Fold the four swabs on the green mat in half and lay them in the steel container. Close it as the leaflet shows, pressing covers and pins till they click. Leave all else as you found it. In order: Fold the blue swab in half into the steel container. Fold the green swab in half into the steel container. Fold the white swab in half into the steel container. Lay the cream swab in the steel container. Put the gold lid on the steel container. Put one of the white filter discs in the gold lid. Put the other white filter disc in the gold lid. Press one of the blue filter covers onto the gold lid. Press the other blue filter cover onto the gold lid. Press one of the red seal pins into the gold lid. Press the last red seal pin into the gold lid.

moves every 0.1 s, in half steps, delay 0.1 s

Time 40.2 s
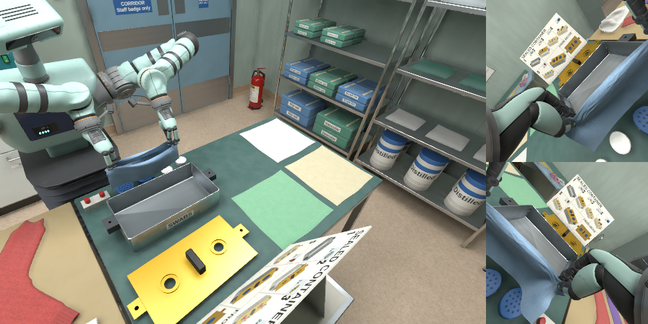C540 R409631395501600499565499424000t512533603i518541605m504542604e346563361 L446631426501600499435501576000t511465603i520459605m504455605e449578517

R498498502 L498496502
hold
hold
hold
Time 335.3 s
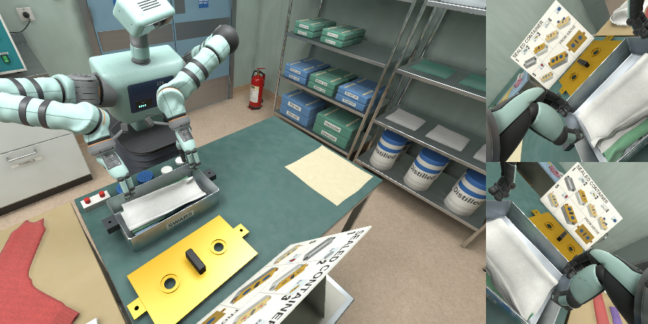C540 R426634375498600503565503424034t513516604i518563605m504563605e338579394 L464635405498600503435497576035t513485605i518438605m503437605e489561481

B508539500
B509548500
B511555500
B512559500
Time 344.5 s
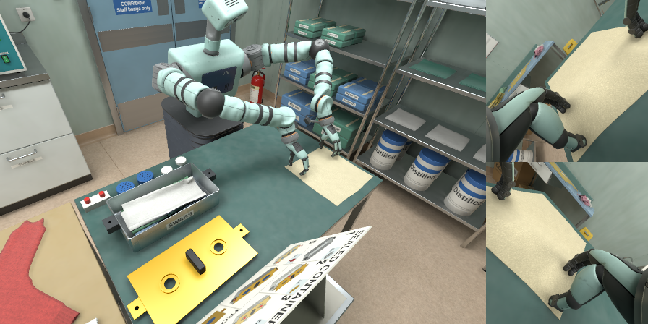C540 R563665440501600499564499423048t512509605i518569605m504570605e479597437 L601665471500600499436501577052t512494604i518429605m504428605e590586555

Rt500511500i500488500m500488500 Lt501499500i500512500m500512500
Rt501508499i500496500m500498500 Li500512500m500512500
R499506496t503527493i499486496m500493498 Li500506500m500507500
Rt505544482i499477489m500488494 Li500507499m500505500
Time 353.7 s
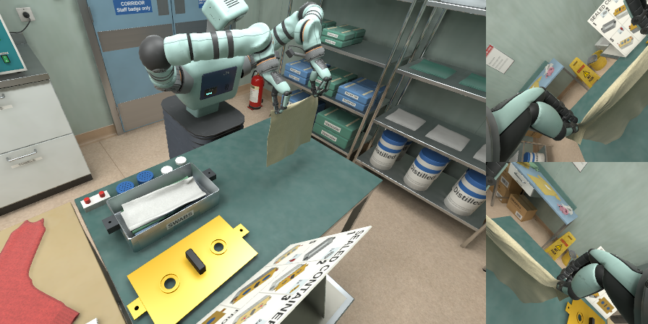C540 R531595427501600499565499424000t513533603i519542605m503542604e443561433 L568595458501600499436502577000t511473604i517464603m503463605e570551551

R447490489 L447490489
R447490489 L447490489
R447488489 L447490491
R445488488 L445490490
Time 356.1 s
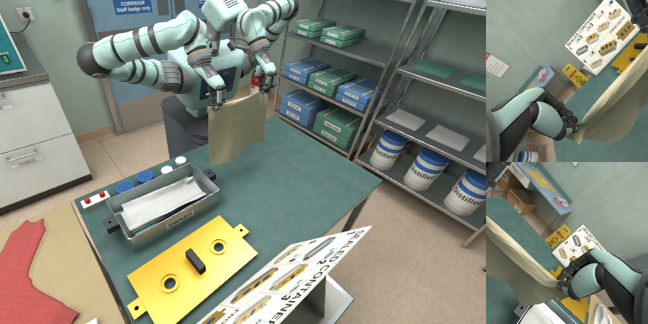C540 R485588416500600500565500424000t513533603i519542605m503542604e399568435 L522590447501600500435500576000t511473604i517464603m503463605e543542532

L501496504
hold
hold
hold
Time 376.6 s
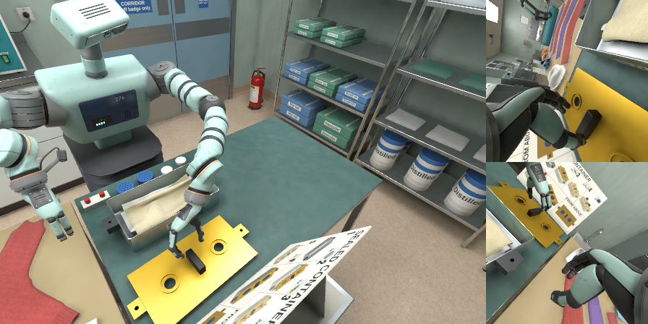C540 R401634342498600502566503425034t513516604i518563605m503563605e312579357 L475648341528591470573500568050t513492604i518429605m503429606e480606442

L502508500t500494500m500505500
L504512499t500495500i500505500m500506500
L507516497t500496500
L507520497m500502499
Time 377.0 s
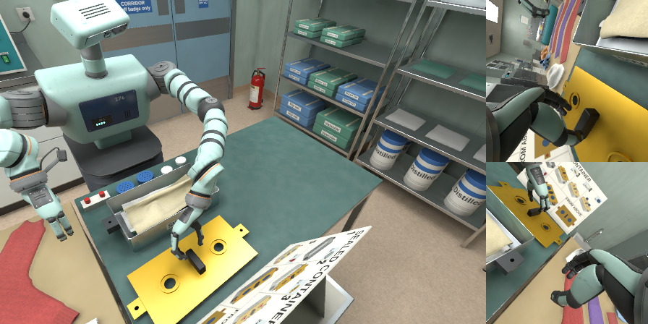C540 R401634342498600502566503425034t513516604i518563605m503563605e312579357 L476651341527591470573501568038t513486604i518435605m503435606e479607441

L507522497t500499500m500501500
L507522495t500498500i500502500m500502500
L507518497t500492498i499505499m500504499
L504514499t500498500i500501500m500501500
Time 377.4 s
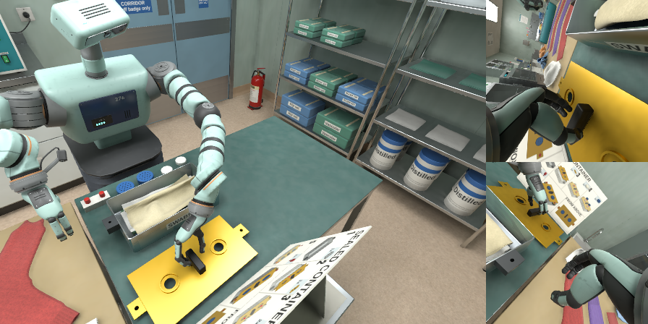C540 R401634342498600502566503425034t513516604i518563605m503563605e312579357 L477657339527591470573501568033t513483604i518438605m503438605e475611439

L502508500t500501500i500499500m500499500
L500506502
hold
hold
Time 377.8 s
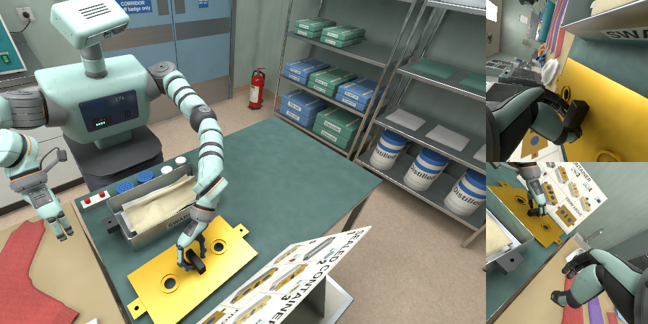C540 R401634342498600502566503425034t513516604i518563605m503563605e312579357 L478660338527591470573501568030t513482604i518439605m503439605e473613437

hold
Lt500496500i500504500m500505500
hold
Lm500505500
Lt500497500i500504500m500505500
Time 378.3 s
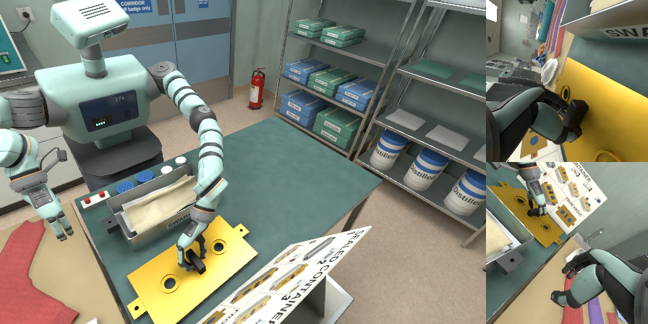C540 R401634342498600502566503425034t513516604i518563605m503563605e312579357 L478660337528591470573501568025t513480604i518442605m503442605e472613437

Lt500497500m500505500
Li500504500m500501500
Lt500497500i500504500
Lt500497500i500499500m500499499
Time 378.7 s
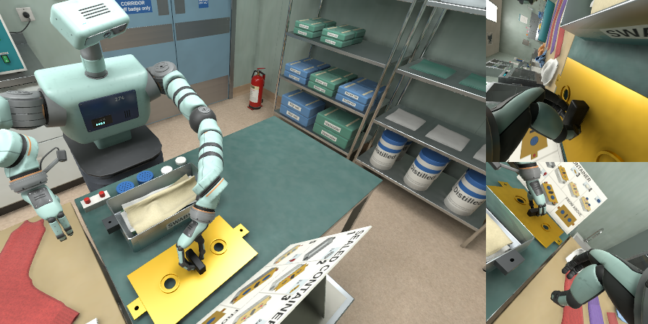C540 R401634342498600503566503425034t513516604i518563605m503563605e312579357 L478660337528591469573501568019t513476604i518445605m503444606e472613437

Lt500497500
Lt499496500
Lt500494498i500507498m500504499
Lt502479492i499518494m501509497
Lt504467482i499526489m501514494
Lt505465480i499527488m501514494
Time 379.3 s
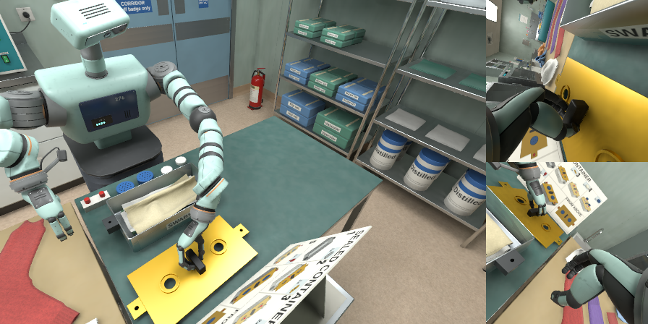C540 R401634342498600502566503425034t513516604i518563605m503563605e312579357 L478660337528591470573501568015t513473604i518445605m503445605e472613437

Lt505465479i499526488m500514494
Lt505465480
hold
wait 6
L499488508
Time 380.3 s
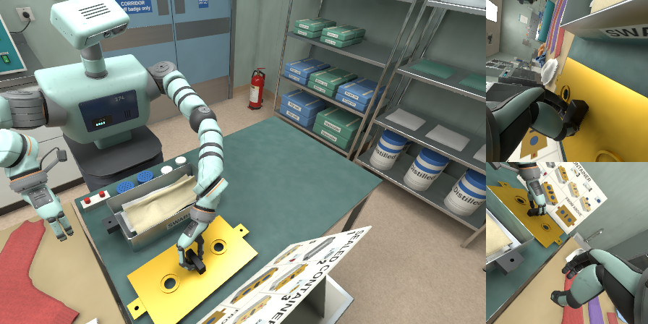C540 R401634342498600503566503425034t513516604i518563605m503563605e312579357 L478660337527591469573501568013t513472604i518446605m503446605e472613437

L499482508
L499472506
L499466506
L497456508
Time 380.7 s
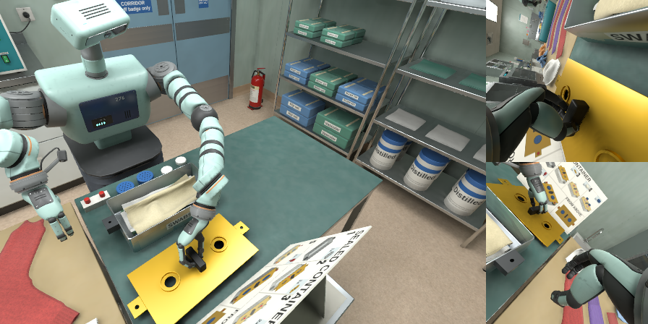C540 R401634342498600503566503425034t513516604i518563605m503563605e312579357 L478657338528591470573501568013t513472604i518447605m503446605e474612437

L497450508e500472498
L499450508e498472498
L497450508e498476498
L496456510e502480500
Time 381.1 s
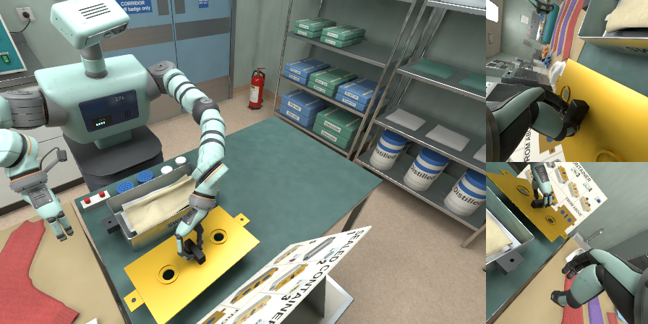C540 R401634342498600503566503425034t513516604i518563605m503563605e312579357 L478647338528591469573501568013t513472604i518447605m503446605e475606438

L498458514e505482505
L495464519e512486510
L494468525e519486518
L493476531500502500500e524490523
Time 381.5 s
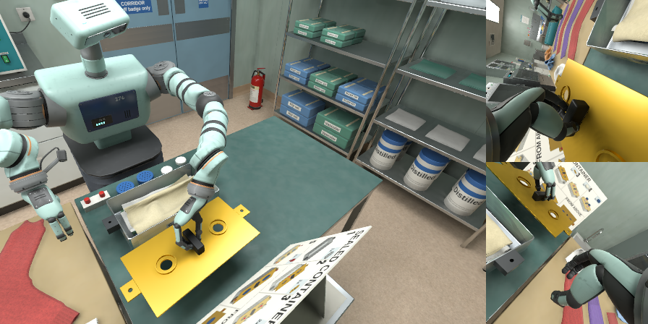C540 R401634342498600503566503425034t513516604i518563605m503563605e312579357 L477640341528591469573500568013t513472604i518447605m503446605e478601440

L492482535e526490525
L489488541500502502500e529492531
L488490545
L488494547500502500500
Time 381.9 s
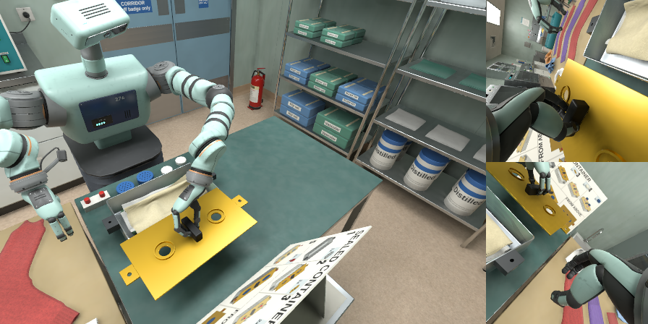C540 R401634342498600503566503425034t513516604i518563605m503563605e312579357 L475637348527591469574501567013t513472604i518447605m503446605e485598448

L488494547
L489494539500502500500
L491494531
L494494525
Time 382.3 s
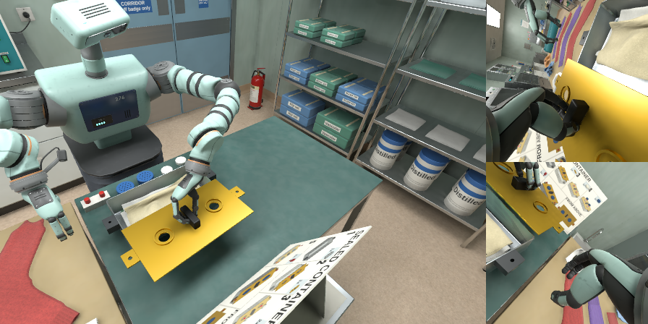C540 R401634342498600503566503425034t513516604i518563605m503563605e312579357 L473637356527591468575501566013t513472604i518447605m503446605e491597456

L497494520
L496494511500502500500
hold
hold
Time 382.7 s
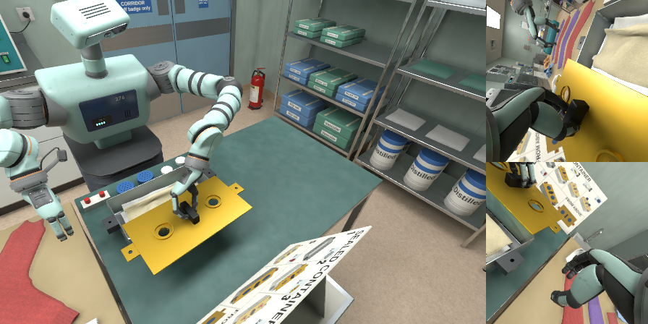C540 R401634342498600503566503425034t513516604i518563605m503563605e312579357 L472637359527591468576501566013t513472604i518447605m503446605e493596459

hold
hold
L500494502
hold
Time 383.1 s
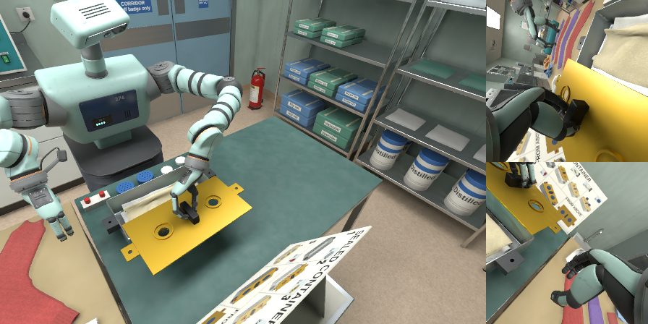C540 R401634342498600503566503425034t513516604i518563605m503563605e312579357 L472637359527591468576501565013t513472604i518447605m503446605e493596459

hold
B499500500
B491500500
B477500499
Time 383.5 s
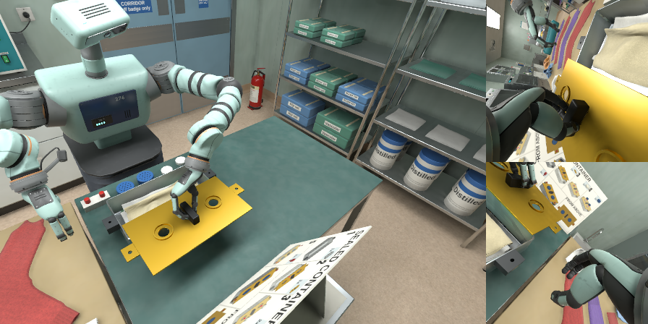C540 R401634342498600503566504425034t513516604i518563605m503563605e312579357 L472637359527591468576501565013t513472604i518447605m503446605e493596459

B462500498
B452500498
B447500498
B448500499
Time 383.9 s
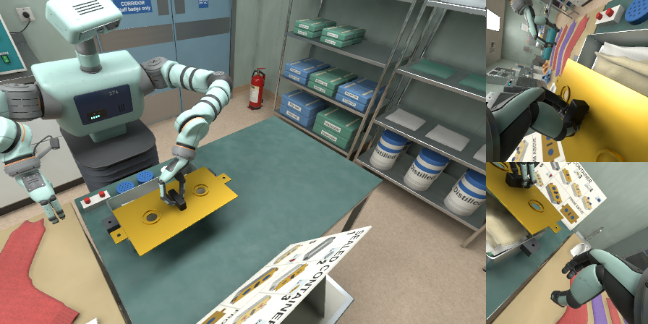C540 R388634356498600502566503425034t513516604i518563605m503563605e300579369 L460636373527591468576501565013t513472604i518447605m503446605e483595470

B456500499
R507504493 B468500499
B483500499
hold
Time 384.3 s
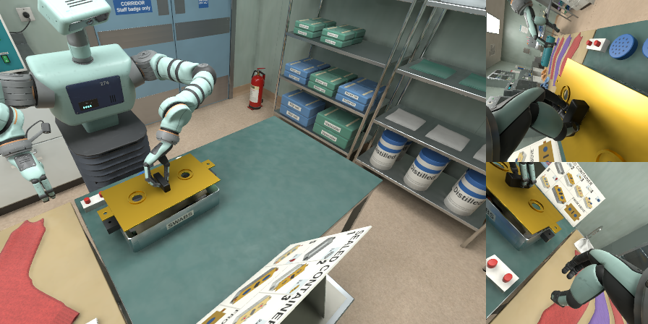C540 R376634370498600502566503425034t513516604i518563605m503563605e288579384 L448636386527591468576501565013t513472604i518447605m503446605e470596483

hold
hold
L495490507500500500500
hold
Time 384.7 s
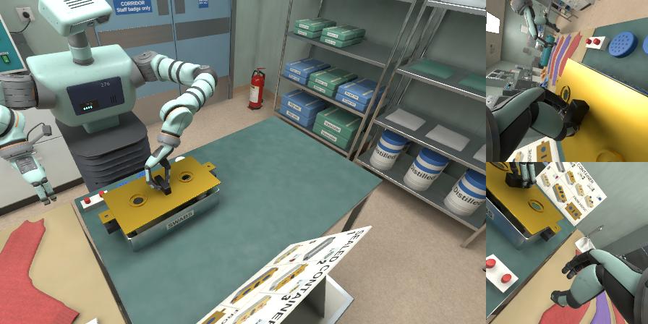C540 R377635368497600503565504425034t513516604i518563605m503563605e288579384 L449638384526591468576501565013t513472604i518447605m503446605e469596484

hold
hold
hold
hold
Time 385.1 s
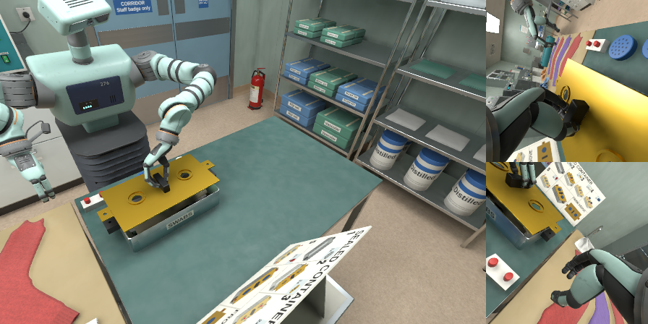C540 R376634369498600502565503424034t513516604i518563605m503563605e287579385 L448637385526591468576501565013t513472604i518447605m503446605e469596484

hold
L499494506
L499498504
L499502504
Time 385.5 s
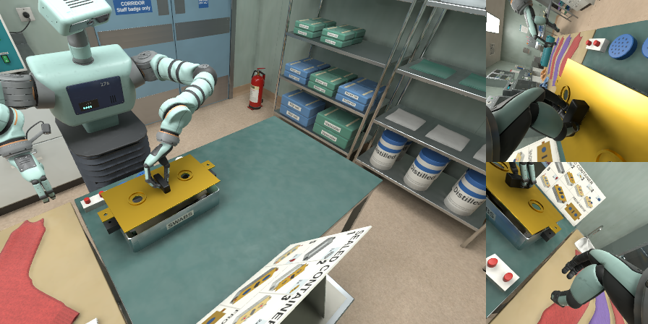C540 R376634369498600502565503424034t513516604i518563605m503563605e287579385 L448637385526591468576501565013t513472604i518447605m503446605e469596484

L502504502
L502506502
L502506502
L502506502500502500500
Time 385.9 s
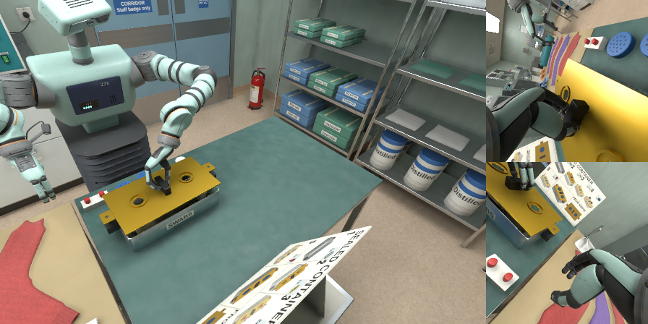C540 R376634369498600503565503424034t513516604i518563605m503563605e287579385 L448639385526591468576501565013t513472604i518447605m503446605e469597484

L499504504
L499500504
L499498504
L499498504
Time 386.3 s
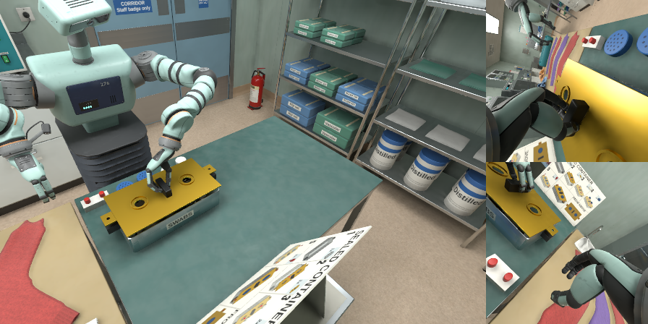C540 R376634369498600503565503424034t513516604i518563605m503563605e287579385 L449641385526591468577501564013t513472604i518447605m503446605e469599484

hold
hold
hold
hold
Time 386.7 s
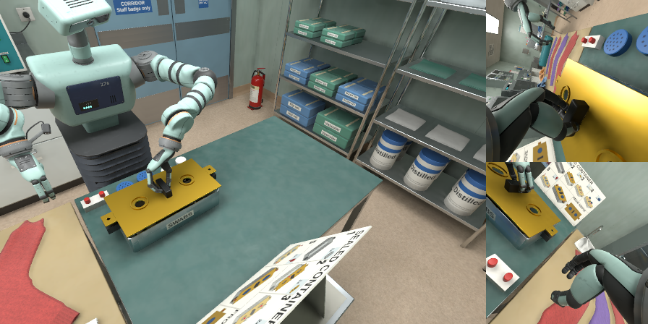C540 R376634369498600503565503424034t513516604i518563605m503563605e287579385 L449642385526591468577501564013t513472604i518447605m503446605e469599484

L497496504
hold
L497498504
L499500504
L499502504
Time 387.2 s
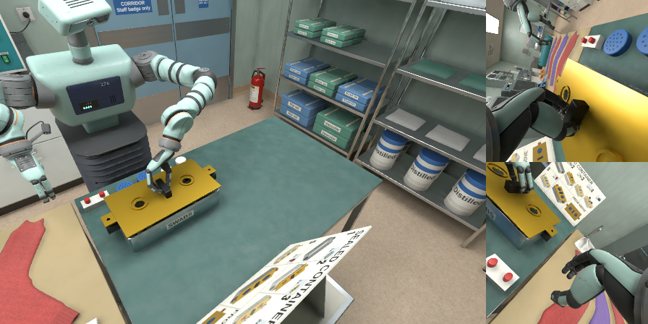C540 R376634369498600503565503424034t513516604i518563605m503563605e287579385 L449642385526591468577501564013t513472604i518447605m503446605e469599484

L499500504
L497500504
L497500504t504465479i499526487m501513495
L499500504
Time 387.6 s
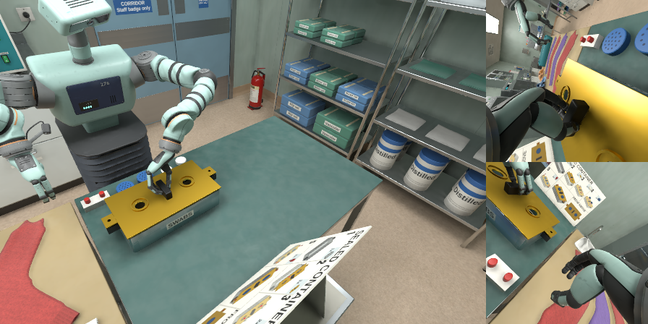C540 R376634369498600503565503424034t513516604i518563605m503563605e287579385 L449643385526591468577501564013t513472604i518447605m503446605e469600484

L499500504
L499500504
L499500504
L500500502
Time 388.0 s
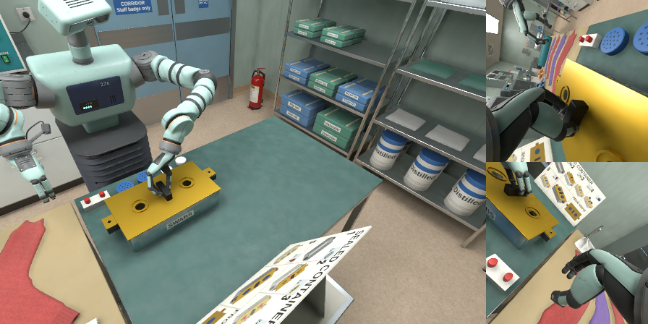C540 R376634369498600503565503424034t513516604i518563605m503563605e287579385 L449645385526591468577501564013t513472604i516446605m503446605e469601484

L500502502
hold
L500504502
hold
L500496502
